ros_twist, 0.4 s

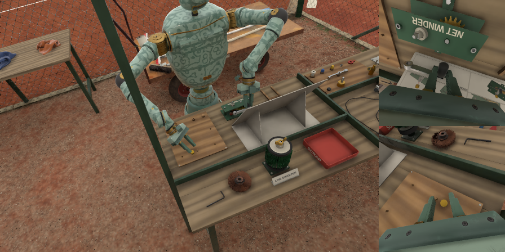R 614 -316 47, 54 40 -74, 60 -80 0, 34. L 527 69 83, 32 -18 -93, 5 98 -17, 21. Base. Camera 1354 -483 1025, -66 16 -73, 39 91 -15

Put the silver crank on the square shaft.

right_twist: {linear: {x: 0.000, y: 0.000, z: 0.000}, angular: {x: 0.00, y: 0.00, z: 0.00}}
right_gripper: {position: 0.034}
left_twist: {linear: {x: -0.034, y: -0.010, z: 0.051}, angular: {x: -0.27, y: 0.33, z: 0.30}}
left_gripper: {position: 0.000}
cmd_vel: {linear: {x: 0.000, y: 0.000}, angular: {z: 0.000}}
